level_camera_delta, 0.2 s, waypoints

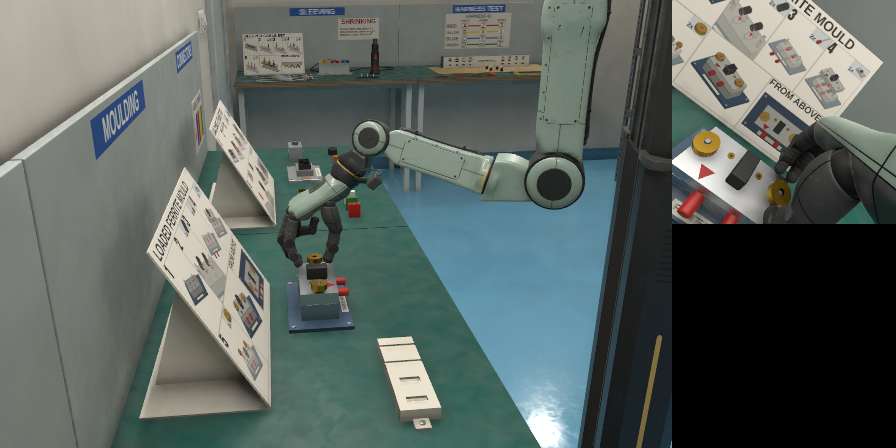R -54 512 1182, 0 100 0, -99 0 -11, 41, tips 19 26 149, 31 86 150, 8 86 150, -13 48 79. Base. Camera 597, 0 35 94, 100 1 0

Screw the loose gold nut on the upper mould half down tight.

R486500495500500500499t500500500i500500500m500500500r500500500 B500500500
